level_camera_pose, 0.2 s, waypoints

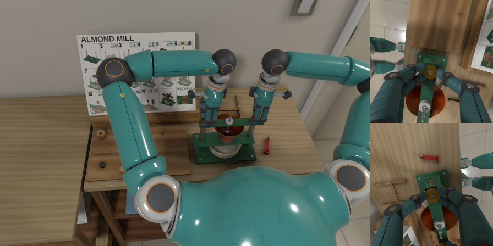R 262 712 624, -1 100 0, -7 0 -100, 18, tips 0 -17 145, 12 17 146, -12 19 146. L 83 711 609, -16 99 -7, -19 3 98, 19, tips 0 18 145, 12 -19 147, -12 -17 146. Base. Camera 890, 2 77 64, 100 -2 0
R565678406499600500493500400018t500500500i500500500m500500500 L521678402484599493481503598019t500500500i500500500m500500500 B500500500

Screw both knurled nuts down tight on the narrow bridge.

R565678406500600500449500414004t500528486i500477490m500476490 L521678402482598501528504596004t500478490i500520492m500516494
